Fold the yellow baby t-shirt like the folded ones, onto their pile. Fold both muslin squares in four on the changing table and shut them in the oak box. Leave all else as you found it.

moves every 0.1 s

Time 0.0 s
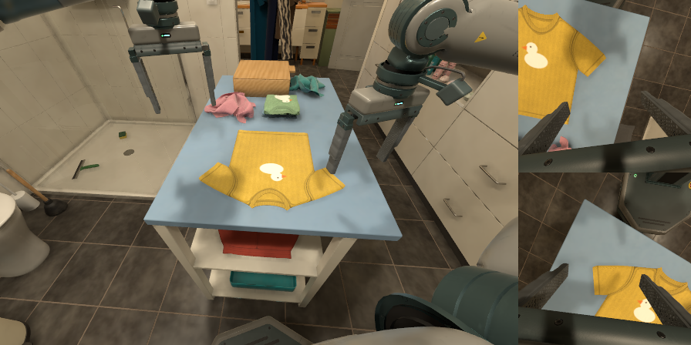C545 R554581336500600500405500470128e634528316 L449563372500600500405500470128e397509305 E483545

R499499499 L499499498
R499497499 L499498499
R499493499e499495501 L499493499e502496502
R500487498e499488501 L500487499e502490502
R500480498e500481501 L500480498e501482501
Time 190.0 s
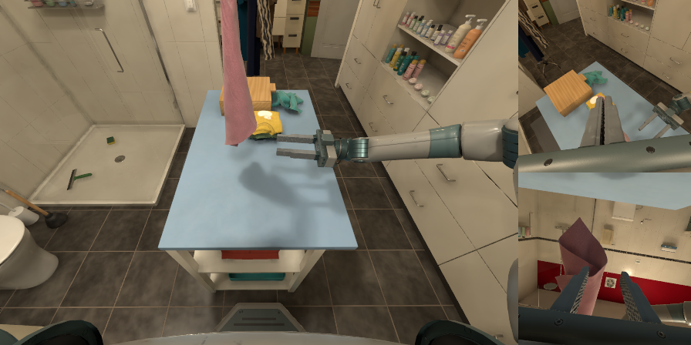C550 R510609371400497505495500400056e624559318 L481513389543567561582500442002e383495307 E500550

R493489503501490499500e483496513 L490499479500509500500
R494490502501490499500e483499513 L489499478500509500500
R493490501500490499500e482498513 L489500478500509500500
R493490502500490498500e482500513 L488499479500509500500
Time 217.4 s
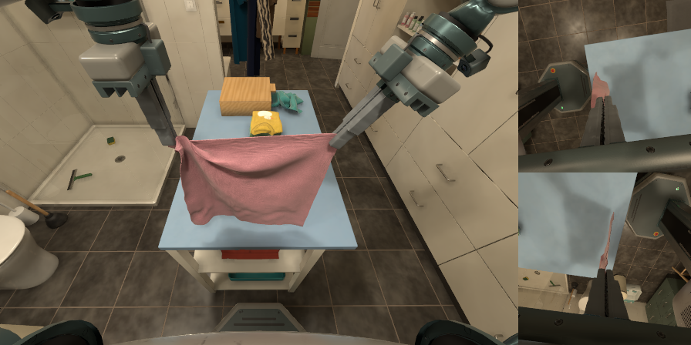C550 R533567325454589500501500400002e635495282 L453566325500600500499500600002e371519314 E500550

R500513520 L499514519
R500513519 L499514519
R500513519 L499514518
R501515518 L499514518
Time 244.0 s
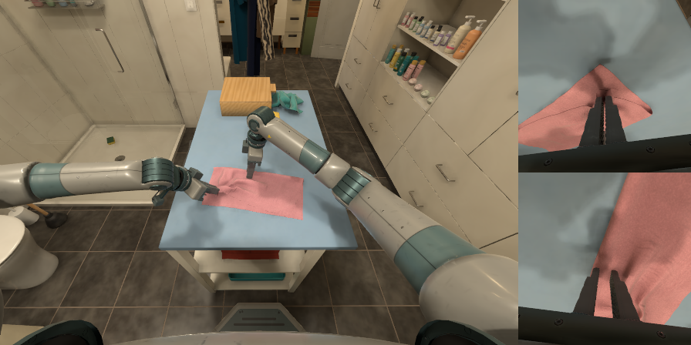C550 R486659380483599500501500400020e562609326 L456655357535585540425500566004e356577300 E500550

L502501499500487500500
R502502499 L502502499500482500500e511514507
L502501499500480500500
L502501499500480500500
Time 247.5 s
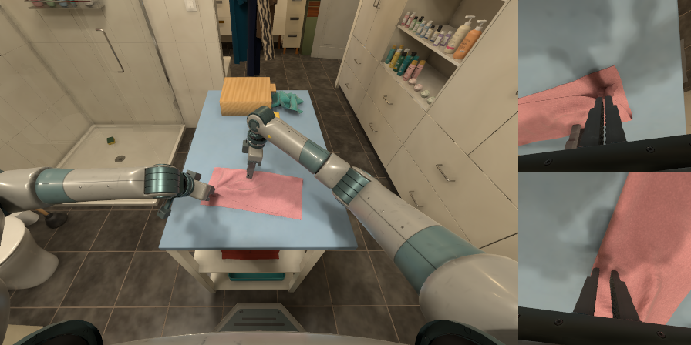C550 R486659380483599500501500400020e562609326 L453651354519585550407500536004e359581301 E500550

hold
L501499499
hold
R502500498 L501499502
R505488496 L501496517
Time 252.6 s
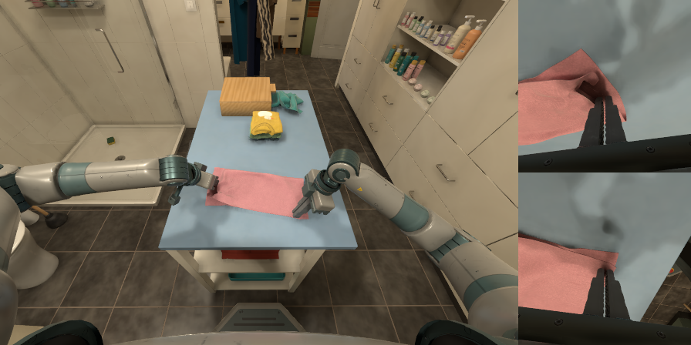C550 R529658334469595500504501400004e616623290 L453658369519585550407500536004e363583305 E500550

R508501498
hold
hold
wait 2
R504501499
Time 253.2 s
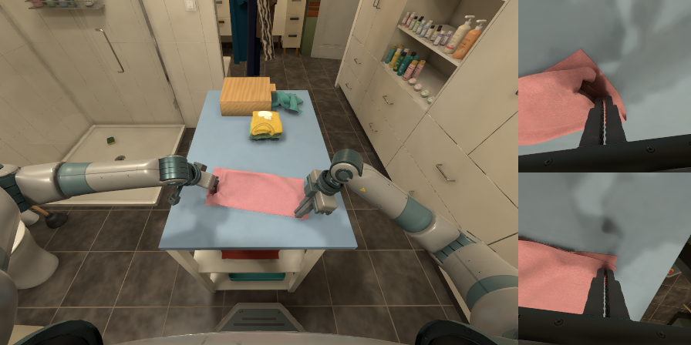C550 R530658334469595500504501400004e617623289 L453658369519585550407500536004e363583305 E500550

R506501499
R509501499
R509501500
R510501500
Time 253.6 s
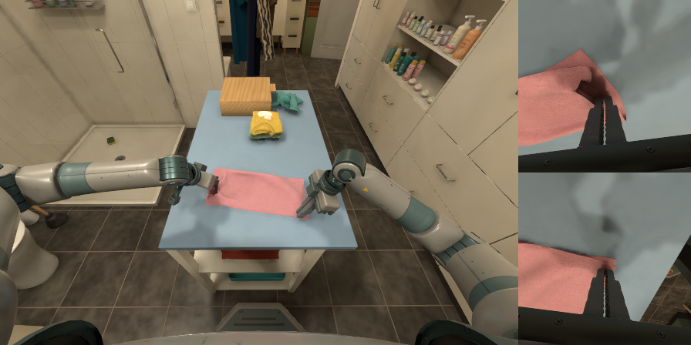C550 R532658334469595500504501400004e619622288 L453658369519585550407500536004e363583305 E500550

R510501500
R510501499
R509501499
R506502499
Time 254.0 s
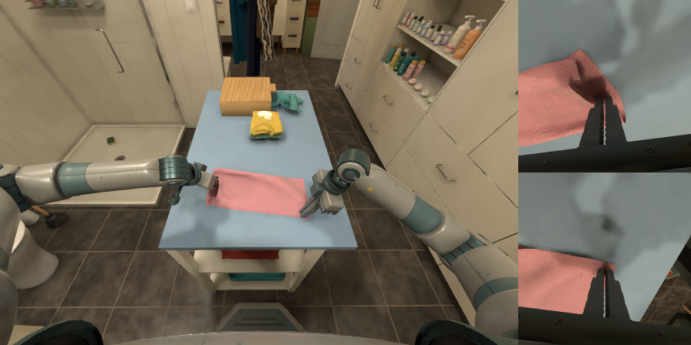C550 R535658335469595500504501400004e621621287 L453658369519585550407500536004e363583305 E500550

R504503499
R502504499 L499495499
L499489499
L500483500
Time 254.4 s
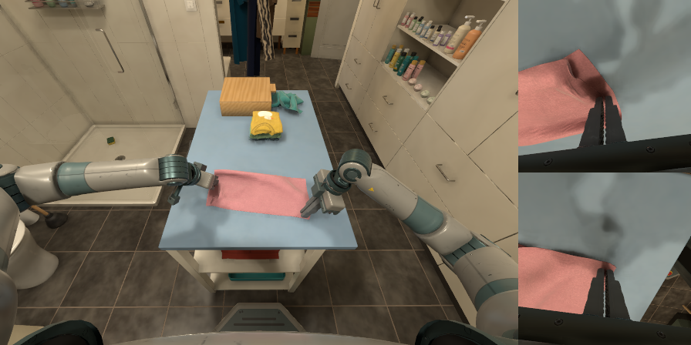C550 R535659335468595500504501400004e622621287 L453657369519585550407500536004e362583305 E500550

L501480499
L504480497
L506480495
L509480493
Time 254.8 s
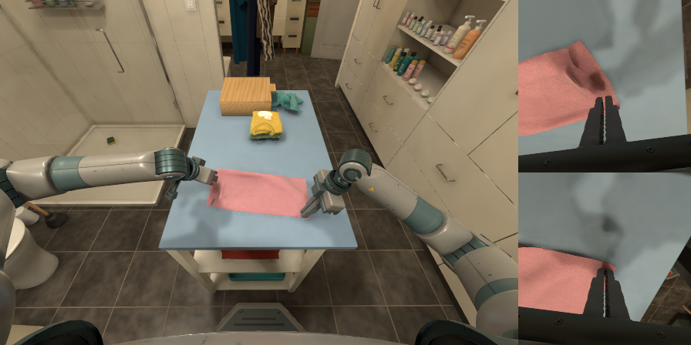C550 R536659335469595500504501400004e622621287 L454650369519585550407500536004e362580306 E500550

L509482492
L507487494
hold
hold
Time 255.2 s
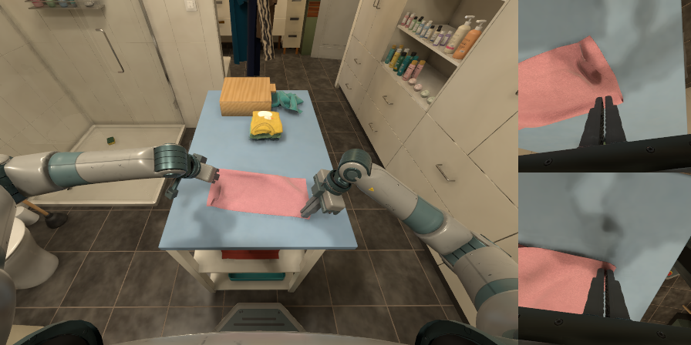C550 R536659335469595500504501400004e622621287 L456646367519585550407500536004e363579308 E500550

hold
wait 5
R499489502500500499505 L498499495500500500506
R495476506500499499506 L496498490500500500508e496495497
R488467513502494499500 L494497487498498501500e496495498
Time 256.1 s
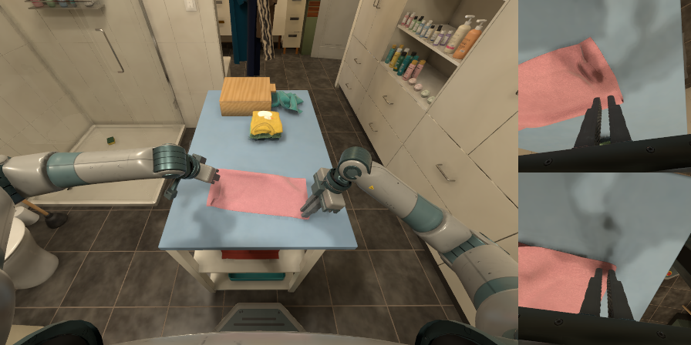C550 R535656335469595500504501400010e620620288 L455646365519585549407500536012e362578307 E500550

R483468518504488499503 L494497487497497501503e499494501
R478475522505483498500 L495498488495496502500e501497503
R476481526505482498500e480478540 L496499489494496502503e503497504
R475484527505481498500e479476540 L496499490494495502500e504497505
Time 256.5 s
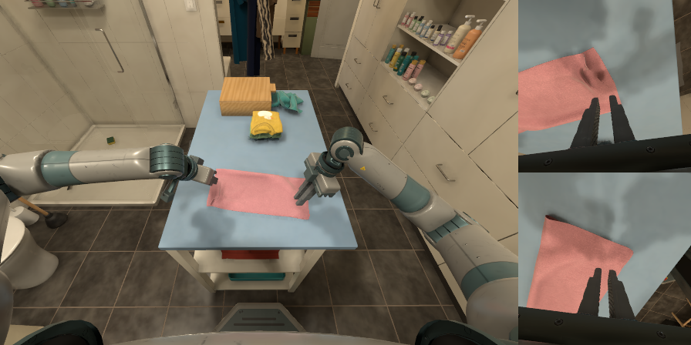C550 R530647341471596500518505402013e614615301 L453645362516587547406500533018e362577307 E500550

R475485528506481499505 L496499490494495502503
R475485528506481499500 L496499490495495502500
R474485528506482499500e474479533 L496498491495496502503
R472486528506482498500e473478532 L496499491494495502500
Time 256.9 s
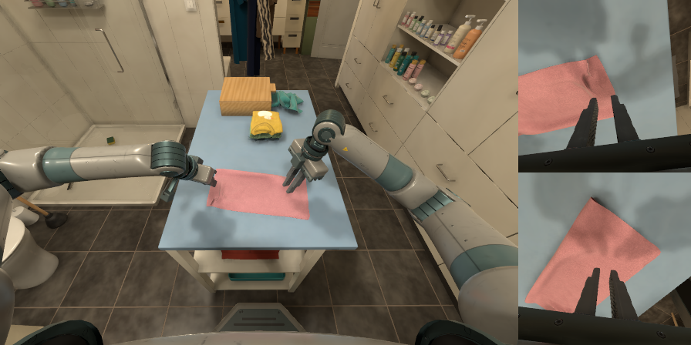C550 R520642352473596499542511410018e606608312 L452645358511590541404500527024e363575308 E500550

R470487527506482498504 L496499491494495502500
R465491524505481498500 L498500491495495501500
R462495522504481498500 L499500492496496501503
R457498520504481498500 L500500493497496500500
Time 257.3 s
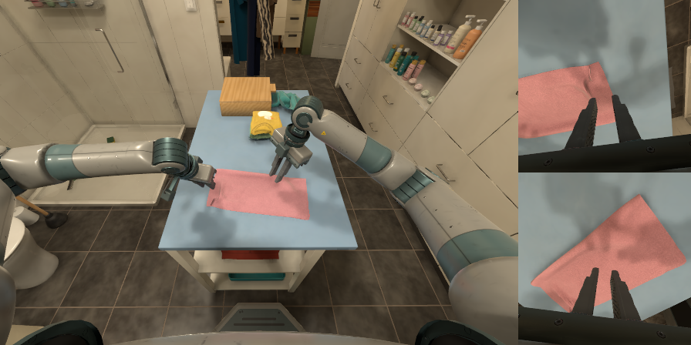C550 R510639360475597499559514420022e594602322 L451645356508593536402500522027e364575309 E500550

R455500519504481498500 L501501493496496501500
R453501518504481497500 L501501493496496501500
R453502519504481497504 L501501493496496501503
R453502519504481497500 L501501493497496500500
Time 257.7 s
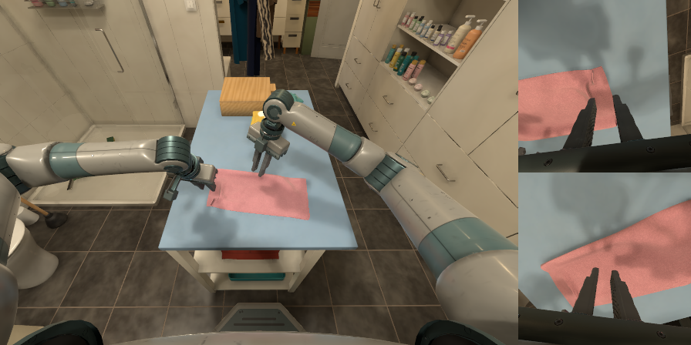C550 R493640368479598497577514438022e578597330 L451646353506595532401500517030e366575311 E500550

R454502519504481498505 L501501493497496500500
R454501518504481498500 L502501493497496501500
R454502518504481498500 L502500493497496501504
R455504517504481497500 L503501493497496501500
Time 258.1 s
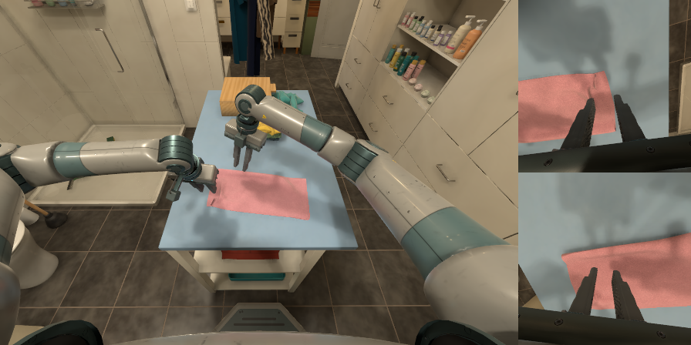C550 R477641374483598496590514458027e560591335 L452646351504596529401500512034e367576312 E500550

R457507516504481497500 L502503493497497501500
R461514513503483495500 L503506494
R465520510502485492500 L503509495499499500500
R469526507502486490500 L504511495
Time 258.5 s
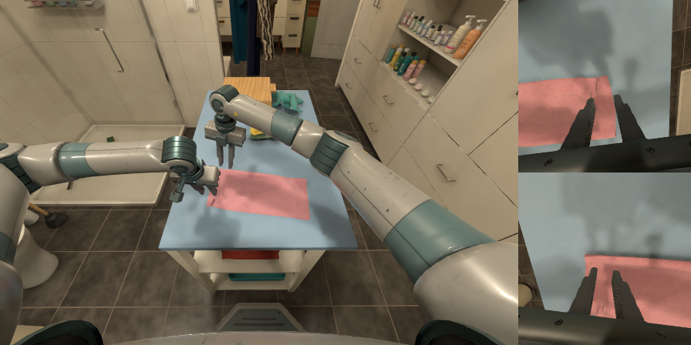C550 R463645379490599495597509478027e541586335 L452648350502596526400500510034e369577313 E500550

R472527505502487490500 L504512496
R481520502502491493500 L504508496
hold
R500502500
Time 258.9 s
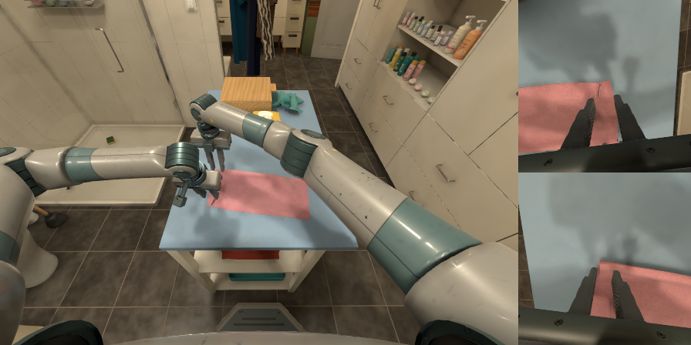C550 R455653380500600496600499490027e524583332 L453652349502596526400500509034e370579313 E500550

hold
hold
hold
hold
